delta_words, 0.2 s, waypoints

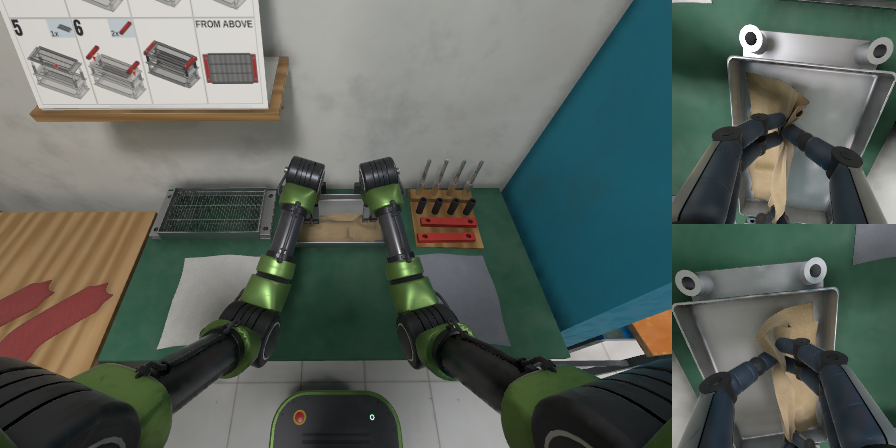R 95 713 524, 1 100 -7, 0 -7 -100, 0, tips 0 -12 142, 12 0 144, -12 0 144. L -69 712 524, 0 100 -7, -1 7 100, 0, tips 0 7 141, 12 -6 145, -12 -7 144. Base. Head 0 55. Camera 1573, 0 82 57, 100 0 0

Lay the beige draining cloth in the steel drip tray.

R down 16 away 13 tipnear 2 open 1t500514493i500488494m500488494 L left 1 down 16 away 12 tipnear 2t500486493i500514493m500512494 B500500500
